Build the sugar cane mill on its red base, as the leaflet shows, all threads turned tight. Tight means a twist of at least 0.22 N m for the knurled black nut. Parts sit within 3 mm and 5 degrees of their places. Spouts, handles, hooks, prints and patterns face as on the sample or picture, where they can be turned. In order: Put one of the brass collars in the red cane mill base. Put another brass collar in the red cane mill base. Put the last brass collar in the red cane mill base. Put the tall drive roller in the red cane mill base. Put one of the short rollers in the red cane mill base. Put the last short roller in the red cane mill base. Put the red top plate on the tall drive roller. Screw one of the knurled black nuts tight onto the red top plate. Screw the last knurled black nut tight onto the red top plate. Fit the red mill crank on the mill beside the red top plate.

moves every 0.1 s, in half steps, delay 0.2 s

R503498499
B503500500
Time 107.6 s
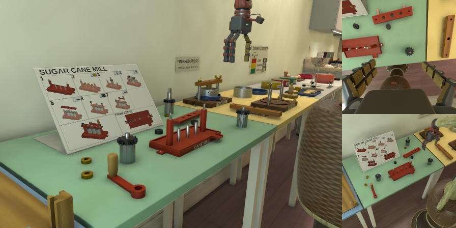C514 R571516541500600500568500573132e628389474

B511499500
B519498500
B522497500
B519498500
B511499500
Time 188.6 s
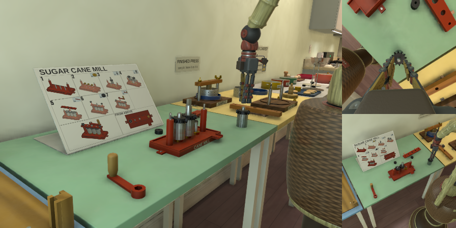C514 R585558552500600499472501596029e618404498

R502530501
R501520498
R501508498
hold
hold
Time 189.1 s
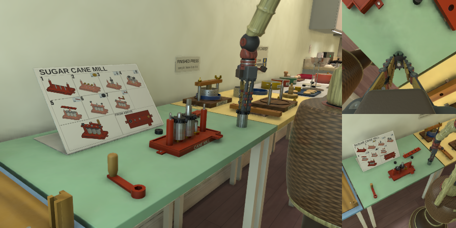C514 R585565552500600499472501596029e615408502

R503498499502500501478
hold
hold
R501496498
hold
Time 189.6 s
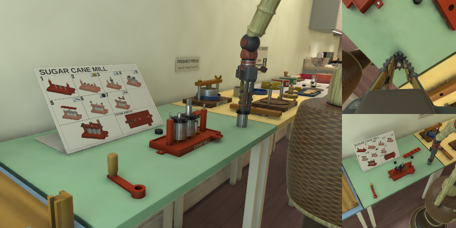C514 R585565552500600500472500596026e615408502

hold
hold
hold
hold
hold
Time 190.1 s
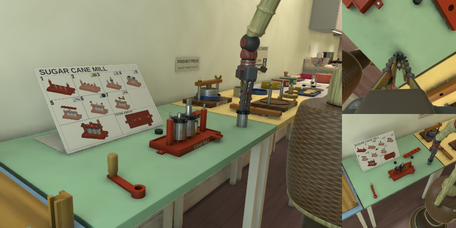C514 R585565552500600500473500596015e615408502

R503496499500500500500
R501488498
R499474496
R490450486500498500500
R479430474500496500500
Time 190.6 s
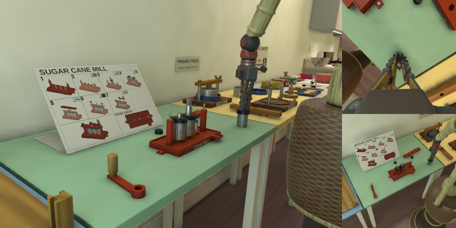C514 R584563552500600500472500596015e616407501

R466416457500494500500
R452414448500492500500
R444420441500492500500
R438428438500492500500
R436432439499490502500
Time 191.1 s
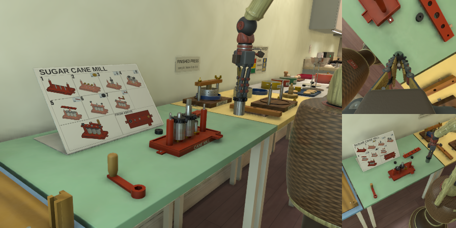C514 R573543540501600500467500594015e619398486

R434434438499490502500
R432440438499490502500
R428444438499490502500
R425448439499490502500
R421452440499490502500
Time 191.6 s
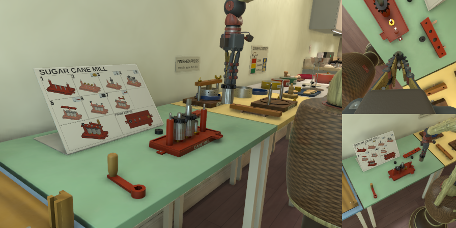C514 R555529523501600500458500591015e619393475

R418460441499490502500
R416472443499490502500
R417496445499488502500
R425524452497488501500
R453558470497490501500
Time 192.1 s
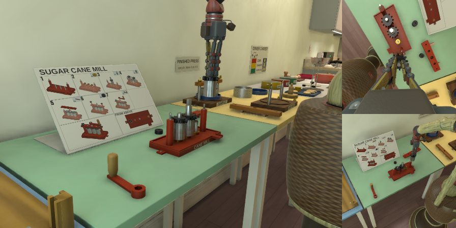C514 R532525508501600501450500586015e611394471

R481582487
R501580498
R506560502
R504532501
R503514499
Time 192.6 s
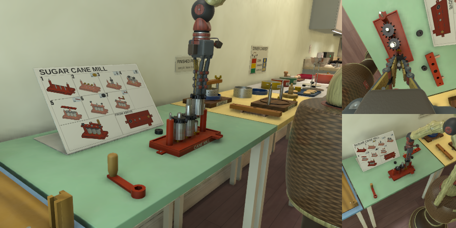C514 R528543506500600500447501585015e599401475

hold
hold
hold
R504492501
hold
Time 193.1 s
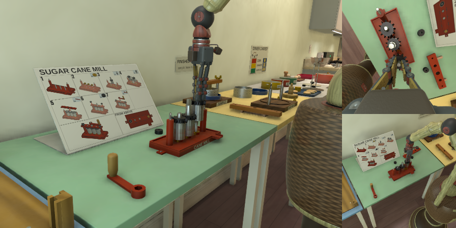C514 R528546506500600500447501585015e597403475

hold
R504492499
R506492502
hold
R504490501
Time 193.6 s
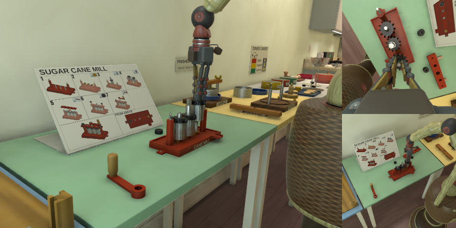C514 R528546506500600500447501585015e597403476

hold
hold
hold
hold
hold
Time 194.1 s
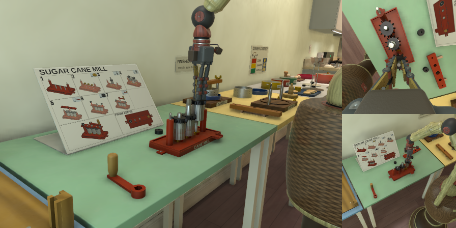C514 R528546506500600500447501585015e597402476

R503494499
R501494496
R499496496500498500500
R499498496
R501500496
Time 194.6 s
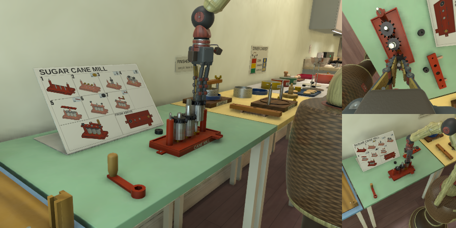C514 R528546506500600500447501585015e597403475

R503502497
R504502499
R504502499
R502502501
R502504501
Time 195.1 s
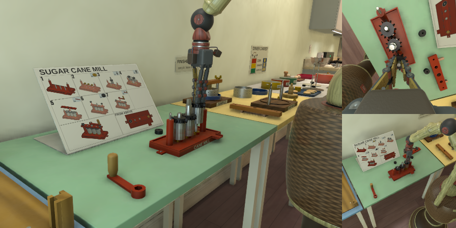C514 R528549505500600500446501584015e595404476

R503504499
R504504499
R504502499
R504502499
R504504501
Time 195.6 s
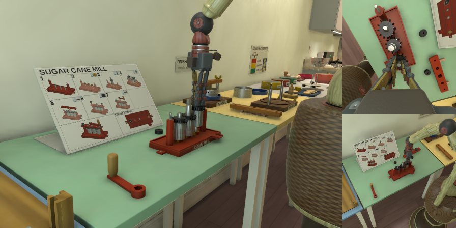C514 R527552505500600500446500584015e594405476

R504504501
R502504501
R503502499
R503502499
R504502499
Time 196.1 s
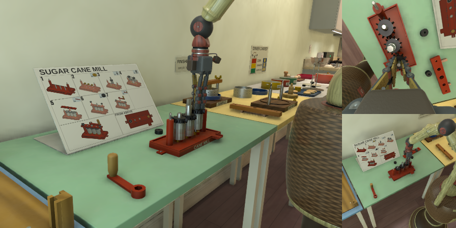C514 R527555505500600500446501584015e592407477

R504504501
R504504501
R503500499
R503496499
hold
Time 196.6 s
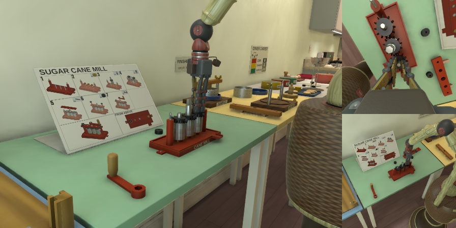C514 R527558505500600500446501584015e590408478

R504494501
hold
hold
R504500499502500501540
R504500499502500501540
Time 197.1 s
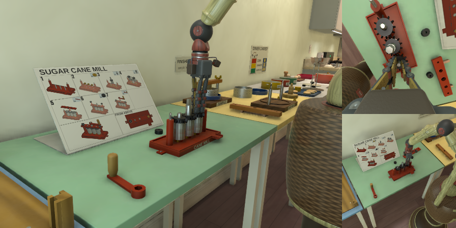C514 R527558505500600499446501584015e590408478

R504500499500500500540
R504500501500500500540
R504500501500500500540
R503498499502500501540
R503498497500500500536
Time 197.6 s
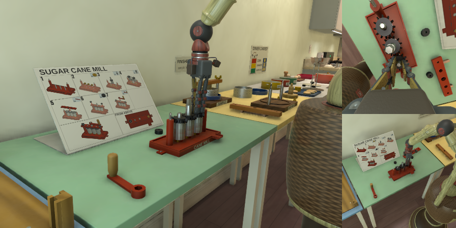C514 R527558505500600500446501584023e590408478

hold
hold
R504498501
hold
hold
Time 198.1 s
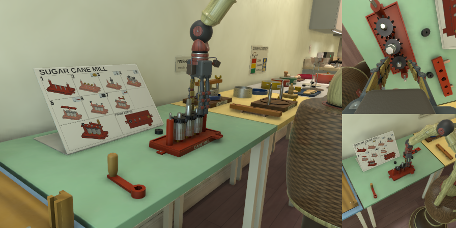C514 R527558505501600500446501584059e590408478

R504492499
R503482499
R503460503
R503436509500498500500
R503428530500494500500
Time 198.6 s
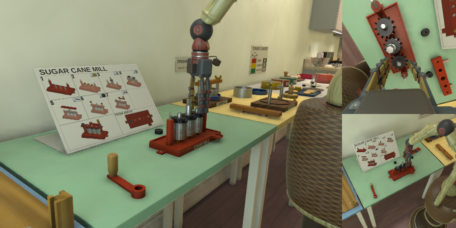C514 R527555505500600500446500584059e592407477

R500440565500488500500
R500466595500484500500
R498492607500482500500
R500512608500482500500
R501522606502482501500
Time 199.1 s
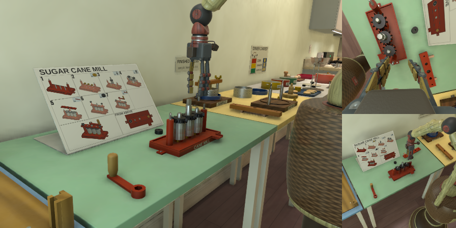C514 R527543523500600499437501578059e595405483

R500530603502484501500
R501536599502484501500
R502544597502484501500
R500550597504484501500
R501556593504484501500
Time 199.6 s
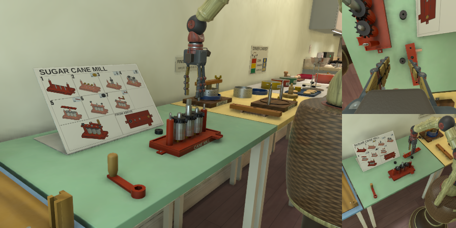C514 R526554553500600499425501566059e589415500

R502562585502484501500
R501564568502486501500
R501562547502488501500
R502546526504492501500
R503526509
